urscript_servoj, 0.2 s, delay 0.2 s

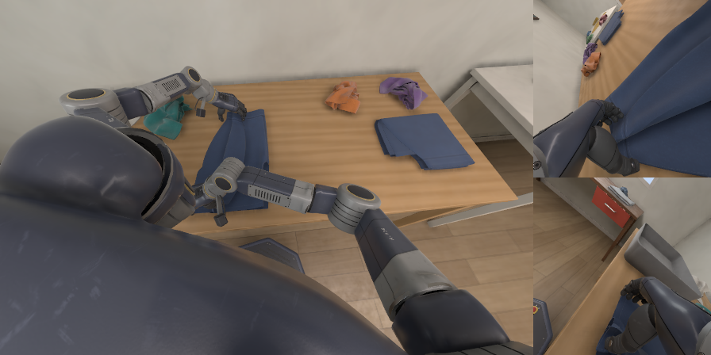R joints -36 55 -75 69 71 -55 -31, 143 300 830, -2 2 -100, -57 82 3, 78, tips 15 1 124, 21 93 125, 4 93 125, -13 94 122, -27 94 107. L joints 68 77 -106 54 128 -51 -91, 539 452 829, 16 11 -98, -57 82 0, 77, tips 15 -1 125, 21 -93 125, 4 -93 125, -13 -94 122, -28 -94 107. Torso joints 581. Base. Head 29 63. Camera 88 34 1421, 40 21 -89, 48 -88 0
servoj([-0.6207, 0.9587, -1.3069, 1.2017, 1.2413, -0.9618, -0.5415]) # right
rq_move(48) # right
set_thumb([0.015, 0.001, 0.124]) # right
set_index([0.021, 0.093, 0.125]) # right
set_middle([0.004, 0.093, 0.125]) # right
set_ring([-0.013, 0.094, 0.122]) # right
set_little([-0.027, 0.094, 0.107]) # right
servoj([1.1871, 1.3500, -1.8471, 0.9450, 2.2265, -0.8973, -1.5826]) # left
rq_move(50) # left
set_thumb([0.015, -0.001, 0.125]) # left
set_index([0.021, -0.093, 0.125]) # left
set_middle([0.004, -0.093, 0.125]) # left
set_ring([-0.013, -0.094, 0.122]) # left
set_little([-0.028, -0.094, 0.107]) # left
set_torso([0.581])
set_base([0.000, 0.000, 0.0000])
set_head([0.4977, 1.0998])

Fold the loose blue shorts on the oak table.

servoj([-0.6045, 0.8806, -1.2526, 1.1941, 1.3100, -0.8517, -0.6791]) # right
rq_move(73) # right
set_thumb([0.015, 0.008, 0.124]) # right
set_index([0.021, 0.089, 0.125]) # right
set_middle([0.004, 0.090, 0.125]) # right
set_ring([-0.012, 0.086, 0.122]) # right
set_little([-0.027, 0.088, 0.109]) # right
servoj([1.1456, 1.4340, -1.9319, 0.9769, 2.1454, -0.8773, -1.4152]) # left
rq_move(77) # left
set_thumb([0.015, -0.003, 0.125]) # left
set_index([0.021, -0.089, 0.125]) # left
set_middle([0.004, -0.091, 0.125]) # left
set_ring([-0.013, -0.087, 0.122]) # left
set_little([-0.028, -0.088, 0.109]) # left
set_base([0.000, 0.000, 0.0002])
